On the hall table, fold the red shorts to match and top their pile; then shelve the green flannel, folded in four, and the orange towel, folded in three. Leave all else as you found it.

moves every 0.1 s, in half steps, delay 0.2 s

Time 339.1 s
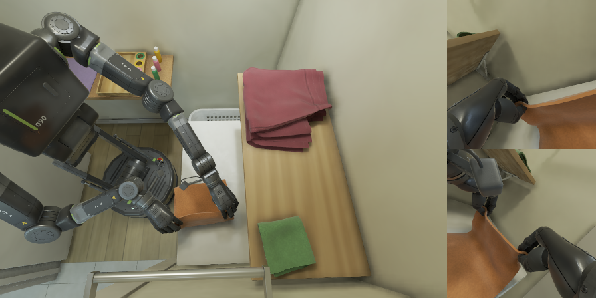C567 R464714263541586471560450438000t512547622i521554626m503555626r487547622l472549610e356692261 L510714272527587458454550573000t515454622i523445625m504446625r488451622l472450609e444661371

hold
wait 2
R499498504 L497496505
hold
hold
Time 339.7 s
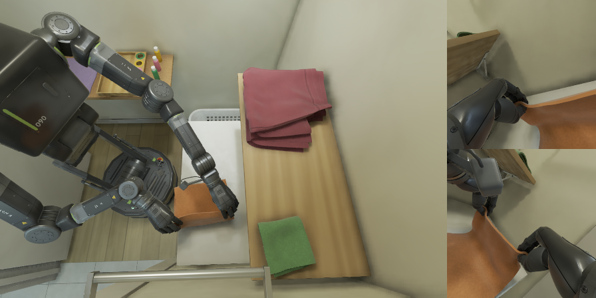C567 R464714263542586471560450438000t512547622i521554626m503555626r487547622l472549610e356692261 L510714272527587458454550573000t515454622i523445625m504446625r488451622l472450609e444661371

hold
hold
L499498502
R499498502
R498502507 L498500507498500501500
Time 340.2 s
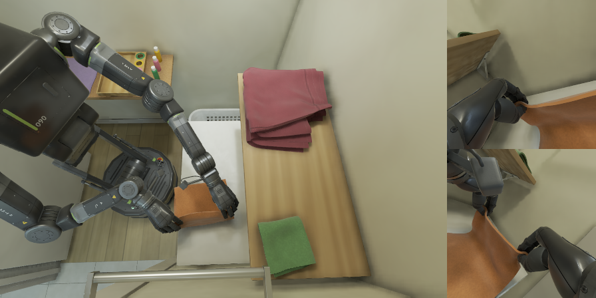C567 R464714264541586471560450438000t512547622i521554626m503555626r487547622l472549610e356692261 L510714272527587458454550573000t515454622i523445625m504446625r488451622l472450609e444662372

R496508509498500499500 L496506509496500499500
R495514514495500497500 L493512512495500497500
R494518518492502494500e498506509 L492518518493502496500
R494522524492502492500 L492524525490502494500
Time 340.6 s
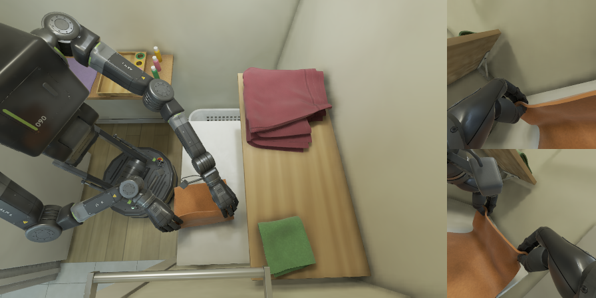C567 R464715265542586470560449439000t512547622i521554626m503555626r487547622l472549610e356692262 L510715273527586456454551572000t515454622i523445625m504446625r488451622l472450609e445661373

R491526529492500492500 L496528532490500494500
R492526531492498492500 L489528530490502494500
R490526532492500492500 L490524532490502494500
R490524534492500492500 L490524532490504494500
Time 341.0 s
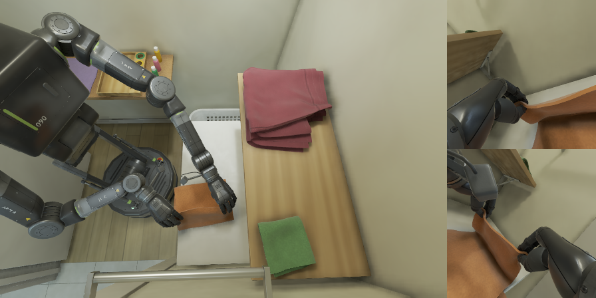C567 R463720269546582465557443441000t512547622i521554626m503555626r487547622l472549610e355694265 L509720277530582451457558569000t515454622i523445625m504446625r488451622l472450609e447661376

R490524534492500492500 L490524532490502494500
R491522535492498492500 L490520532490504494500
R490522534492498492500 L490520534490502494500
R489522536492498492500 L493522535488504493500
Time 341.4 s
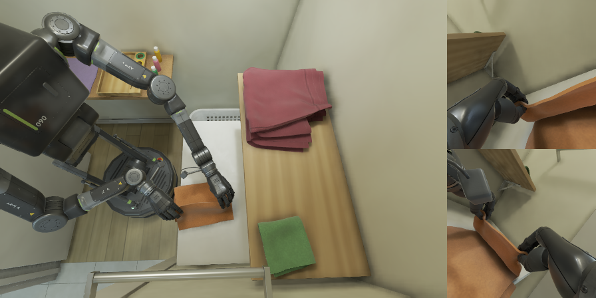C567 R461725276551577461554436445000t512547622i521554626m503555626r487547622l472549610e354696270 L508725283533577445460564566000t515454622i523445625m504446625r488451622l472450609e446663380

R489520536492498492500 L490520532488504493500
R489518538492498492500 L490518532490504494500
R491518535494500491500 L490518534493502496500
R491518535494500493500 L493518535493502496500
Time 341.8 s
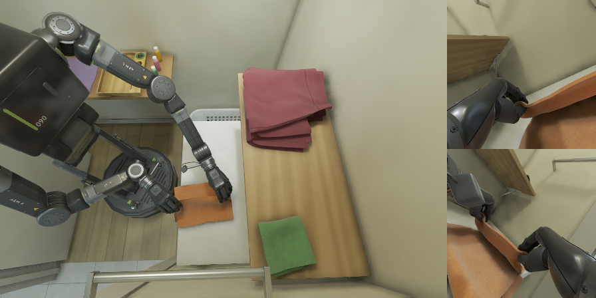C567 R460729283556571457551430450000t512547622i521554626m503555626r487547622l472549610e353698274 L506729289534571438465571562000t515454622i523445625m504446625r488451622l472450609e445667383

R491516535494500493500 L493518535493502496500
R490514534495500495500 L492514531493504498500
R491512527497500495500 L492510527495504497500
R493508520497500497500 L493508520
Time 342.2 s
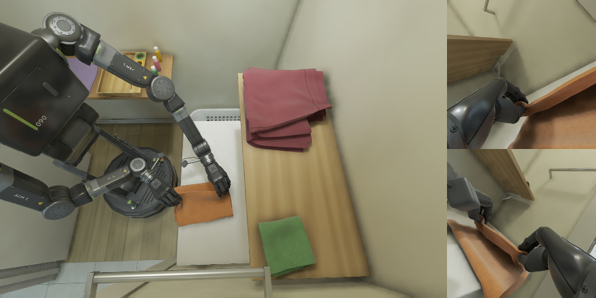C567 R458733290559566454547425454000t512547622i521554626m503555626r487547622l472549610e354699281 L505734297535566434469575558000t515454622i523445625m504446625r488451622l472450609e443670387

R496504516 L495504514498500499500
R496502509 L498500507498500499500
R497500503 L499498502
hold
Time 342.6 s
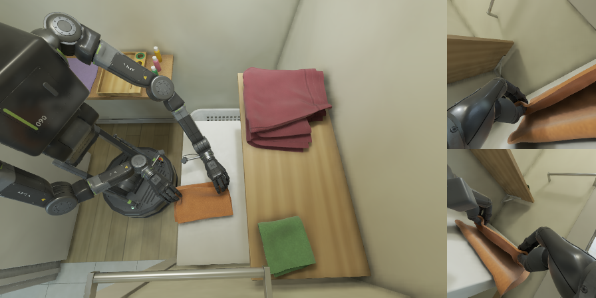C567 R458735294560564453546424455000t512547622i521554626m503555626r487547622l472549610e355699284 L504735300535565432470576557000t515454622i523445625m504446625r488451622l472450609e442671388

hold
R498498499499500498500
hold
hold
R498496501
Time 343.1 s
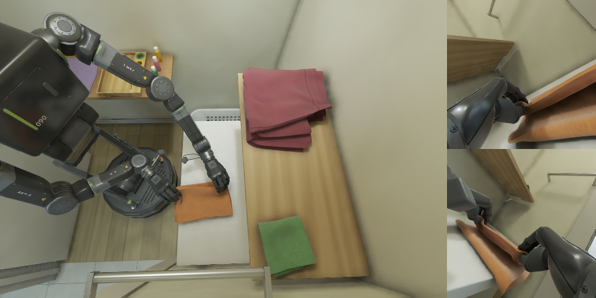C567 R457735294560564453546423455000t512547622i521554626m503555626r487547622l472549610e355699284 L504735300535564432470577557000t515454622i523445625m504446625r488451622l472450609e442672388

hold
hold
R498498499 L499498498
hold
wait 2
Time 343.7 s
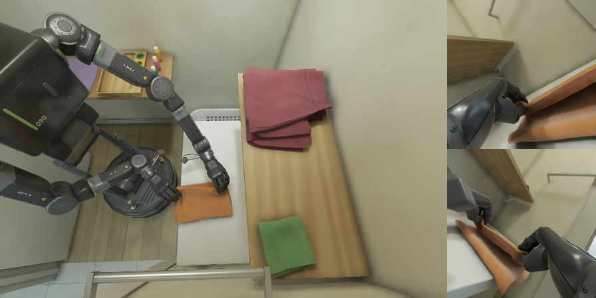C567 R458735294560564453546423455000t512547622i521554626m503555626r487547622l472549610e355699284 L504735300535564432470577557000t515454622i523445625m504446625r488451622l472450609e442672388

R495500505 L497500505
R494502510499500498500 L496502509498500499500
R493504514498500499500 L495504512
R493504514498500499500 L495504512498500499500
R493506514498500499500 L495504514
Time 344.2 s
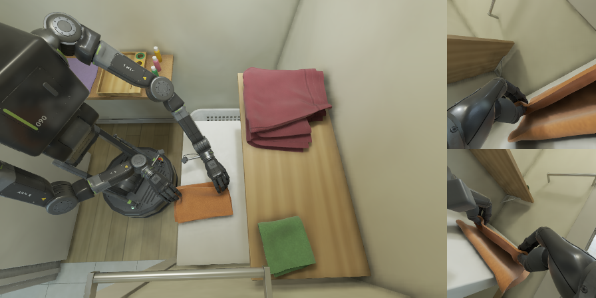C567 R457735294561564452545423455000t512547622i521554626m503555626r487547622l472549610e355699285 L504735301535564432470577556000t515454622i523445625m504446625r488451622l472450609e442672388

R493506514499500496500 L497504513498500499500
R495504514 L497504511
R495504514499500498500 L496504509498500499500
L496502507499500498500
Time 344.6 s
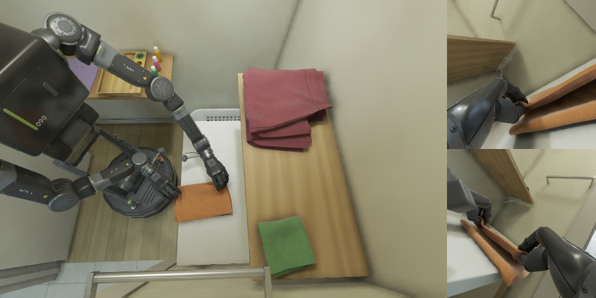C567 R456737297561562451544422456000t512547622i521554626m503555626r487547622l472549610e356699287 L503737303536563431471578555000t515454622i523445625m504446625r488451622l472450609e441673389

hold
hold
hold
hold
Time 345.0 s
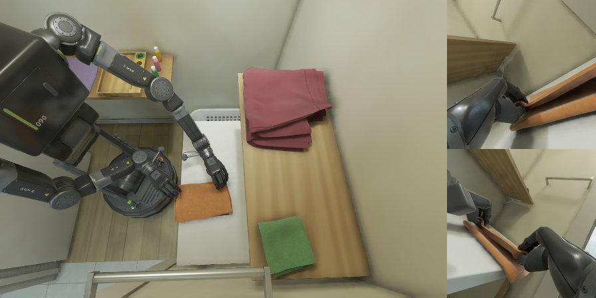C567 R456737299562562451544422456000t512547622i521554626m503555626r487547622l472549610e356700289 L503738305536562430471579555000t515454622i523445625m504446625r488451622l472450609e440674389

hold
hold
R496500499
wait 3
R498494501t506522489i499482492m502491495r500501500l500501500 L500494500t503478489i496516493m500507497r500499500l500499500
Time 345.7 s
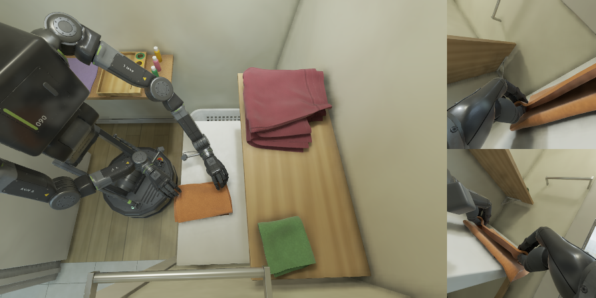C567 R456738299562562451544422456000t512547622i521554626m503555626r487547622l472549610e356700289 L503738305536562430471579555000t515454622i523445625m504446625r488451622l472450609e440674389

R501492502498498499500t504510496i499489495m502495497r500504500l500504500 L500492500t502490496i497509496m500503498r500496500l500496500
R500490500t503491502i501503499m501504499r500512500l500511500 L500490500t500509501i498496499m500494500r500489500l500488501
R498492501t503491503i502502500m501501500r500508500l500506500 L500490500t501509503i500498500m501497501r500492500l500493500
R494492502t503483503i501508499m501507499r500510500l500510500 L499490502t501517503i499493500m501491501r500492499l500492500
R493492506t503486503i500503499m501503500r500503500l500504500 L495492505i500496500m500495500r500496500
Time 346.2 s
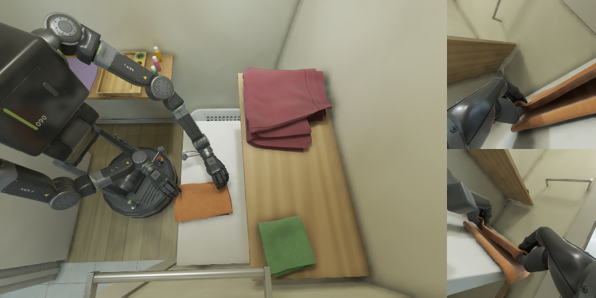C567 R456736299562561451544421457000t513544622i522557626m503557625r487556622l472557610e356699288 L503736305536562430471579555002t515459623i521442625m504443625r488443622l472441610e441673390

R492492508t502485501i500508498m501508499r500507500l501506499 L494494510t500510500i500492500m500492500r500492500l500492500
R491494513t500497500i499504499m501505500r500503500 L491494513t500501500i500499500m500499500r500497500l501497500
R488496518t499496500i499509499m501510500r500507500l500508500e499500504 L490496519t500503500i500496500m500496500r500494500l501494500
R485496520t499500500l500506500e500500506 L490496523r500497500
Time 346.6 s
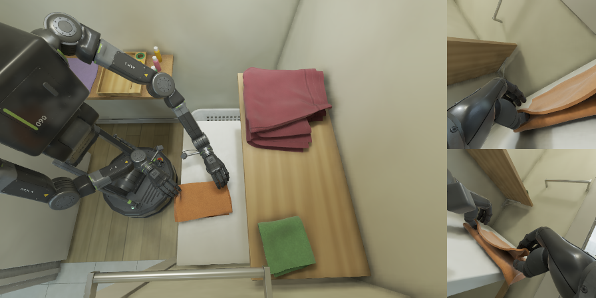C567 R455735301562561451544421457023t516527625i522565624m504564625r487563622l473563609e355700289 L502735306536562430471579555022t515472624i521435625m504435625r488436622l472434609e442672394

R483494523t500497500i499507500m501507500r500505500l500506500 L488494526t500503500i500496500m500496500r500496500l500495500
R482494525t500496500i499505500m501506500r500504500l500504500 L487494528i500498500m500498500l500498500e507490535
R486492516t500493500i498508500m501509500r500507500l500507500 L488492524500498500500t500505500i500495500m500495500r500495500l500495500
R489490505500498500500i498507500m501508500l500506500 L490488517500496500500
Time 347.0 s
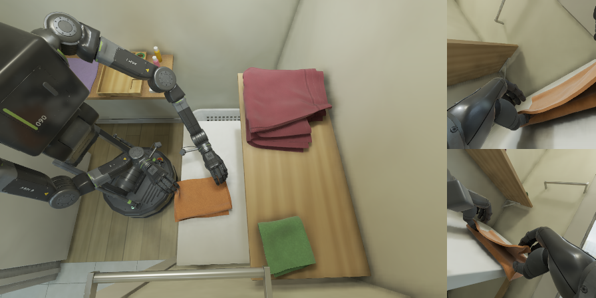C567 R452735305562561451544421457033t515525625i521573624m504573625r487569622l473571609e354700290 L500735312536562430471579555027t515474624i521432625m504432625r488432621l473430609e443671401

R491486496500494500500 L488484516500492500500
R490482494500492500500i499501500m500502500 L485480520500490500500
R487478491498492501500i499498501m500499501 L480476528500486500500
R485474491498492501500i499496501m501498501 L477470533502484499500
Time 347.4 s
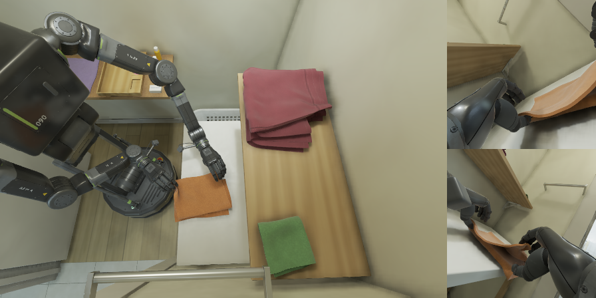C567 R451733306563561453545421459045t515520625i521581625m504580625r487574622l473577609e352700289 L499733315539562432469579554035t515478624i521428625m504428625r488428622l473426609e443670407

R485472491498490499500i499495501m501497501 L476470535502482501500
R485472491499490498500i499495500m501497500 L476466535502482501500
R487472491499490498500i499495500m501497500 L476468533501484502500
R487472491498490501500i499496499 L477470533500484500500e481496548
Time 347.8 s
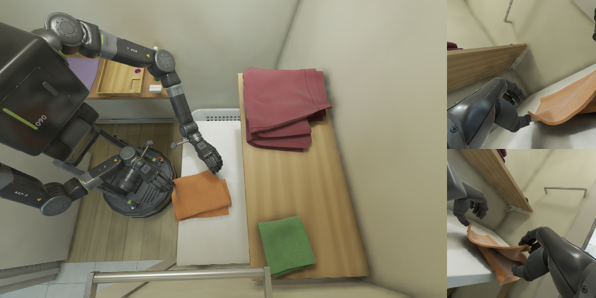C567 R448727305567560456548420463042t515520625i521577626m504577626r487574622l473577609e348700281 L494727323547563438461578550035t515478624i521428625m504428625r488428622l473426609e438671423

R487474491498490501500 L480474528502484499500
R490480492498492501500i499497499 L483478523502486499500
R492484494499494498500 L486482518500490500500
R495488495 L491486515500494500500
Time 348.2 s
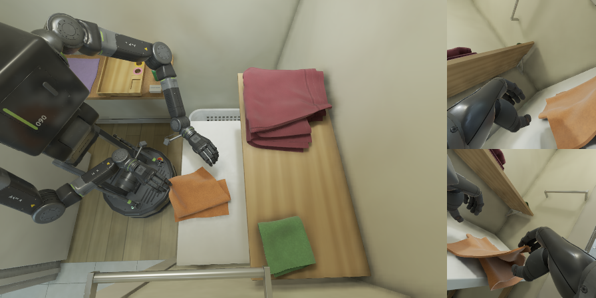C567 R446723303569560460550420467040t515520625i521574625m504574625r487574622l473577609e345700277 L491722329553564444456577547035t515478624i521428625m504428625r488428622l473426609e435671430

R495494497500498500500
hold
hold
hold
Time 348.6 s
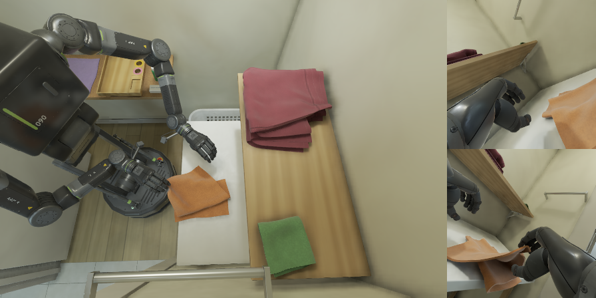C567 R445721303570560461551420468039t515520625i521574625m504573625r487574622l473577609e343699274 L490720332555564446455577545035t515478624i521428625m504428625r488428622l473426609e434670434

R499498498m500502501
hold
R501498498
hold
Ri499499500m501502500
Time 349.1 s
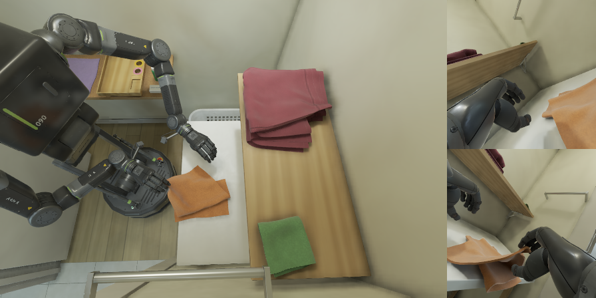C567 R445721303570560461551420468039t515520625i521574625m504574625r487574622l473577609e343699274 L490720332555564446455577545035t515478624i521428625m504428625r488428622l473426609e434670434

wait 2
Rt500505500i500495500m500496500r500496500l500495500 L494500500t500501500i500499500m500498500r500499500l500498500
Rt500506500m500495500r500495500 L488500503502500501500
Rt500506500i500495500m500495500r500495500l500495500 L481502507503500503500i500499500m500499500r500499500
Rt500506500i500495500m500495500r500494500l500495500 L478500510503502505500t500501500
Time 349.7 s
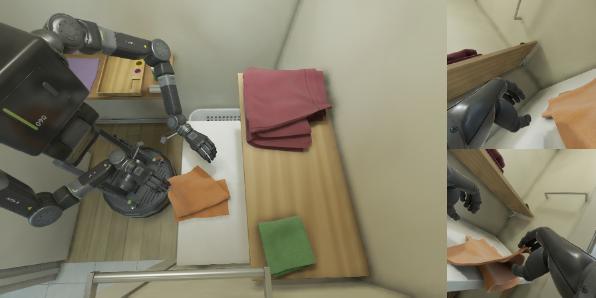C567 R445721303570560461551420468036t515522625i521573625m504572625r487572622l473574609e343699274 L489720332554564446455577545036t515479624i521428625m504427625r488427622l473425609e434670434

Rt500505500i500495500m500495500r500494500l500495500 L472504511505504505500
Rt500505500i500495500m500495500r500494500l500495500 L468504510505504505500
R499498498500498500500t500505500i500495500m500494500r500495500l500495500 L467506507505502505500
R499498498500494500500t500505500i500495500m500494500r500494500l500495500 L469506502503502503500
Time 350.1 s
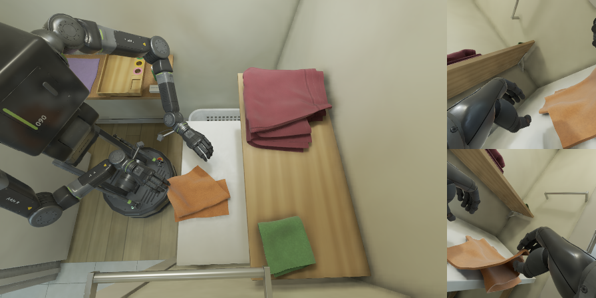C567 R445721303570560461551420468021t515530625i521566625m504565626r487564622l473567609e343699274 L484721334551568447453573549038t515479624i521427625m504427625r488426622l473424609e432669438

R499498496500490500500t500505500i500495500m500494500r500494500l500495500 L470506497
R497500497500488500500t500505500i500495500m501494500r500494500l500495500 L469508493
R497498497500486500500t500506500i500495500m501494500r500494500l500495500 L467508492
R499498496502486499500t500506500i500494500m500494500r500494500l500495500 L467508492
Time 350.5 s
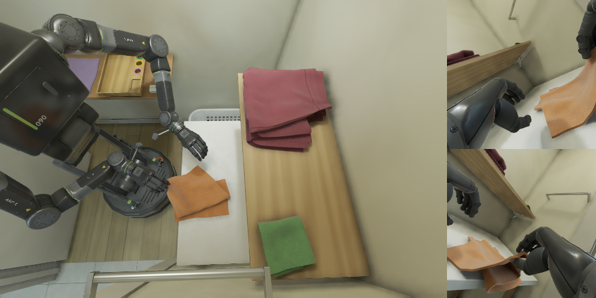C567 R445721303572560465553420471009t515535625i521559626m504558626r487557622l472561609e342698271 L477723334550569448452572550038t515479624i521427625m504427625r488426622l473424609e430669439

R499496496502486499500t500506499i500494499m500494499r500494500l500495500 L467508492
R499498496500486500500t500508499i500494499m500493499r501494500l500495500 L468508490
R498498494500486500500i499493499m500493499l500495500 L470508487
R498498494500486500500t500503499l500495500 L469510485
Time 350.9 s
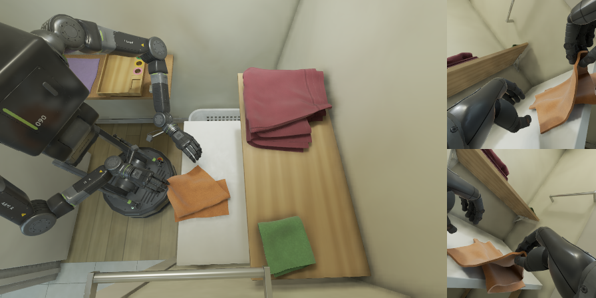C567 R445721303575560473555420476000t515538625i522555626m504553626r487550622l472555609e341696265 L471725333550569448452572550038t515479624i521427625m504427625r488426622l473424609e428672439

R499498496500486500500i499492498l500496500e503486470 L469510485
R499496496500486500500t500511497i499495498 L472510487
R499498496500486500500t501518495i499493497m501496498 L474512486
R499498496500486500500t501523493i499491496m501495497 L474512486
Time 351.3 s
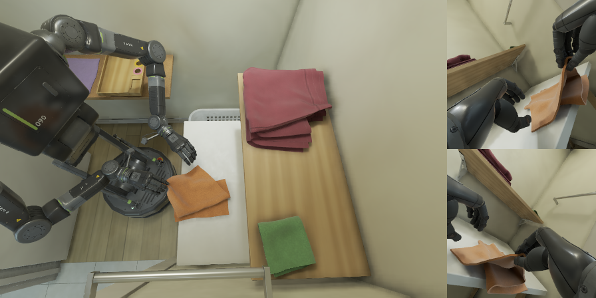C567 R445721302577560479557420481000t515536626i521552626m503549626r488548622l472550609e341694261 L466726331550569448452572550038t515479624i521427625m504427625r488426622l473424609e427674438

R499498496502486499500 L478512485e498510486
R501496496502486499500 L479512483
R499498496500486500500 L485512481
R499498496500486500500 L485514483
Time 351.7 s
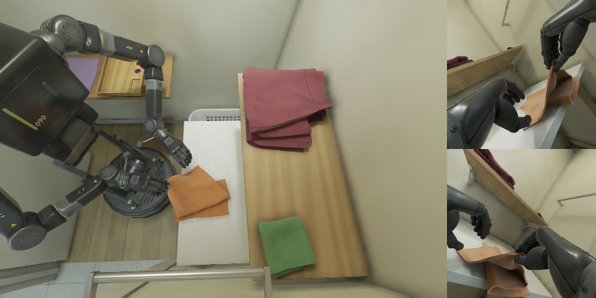C567 R445720302579560487559420486000t516539626i521555626m504550626r488548622l472549609e341692256 L460729328550569448452572550038t515479624i521427625m504427625r488426622l473424609e425677436

R499498498500486500500 L490514484
R501498498500488500500 L494516485
R499498498500492500500 L500518484
R499498498500494500500 L506520482
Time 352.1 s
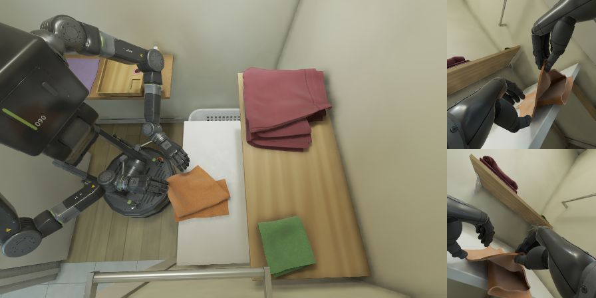C567 R445720302580560495560420493000t516539626i521555626m504550626r488548622l472549609e340688250 L458733324550569448452572550038t515479624i521427625m504427625r488426622l473424609e424680431

L510520483
L514516482
L513514486
L510510489
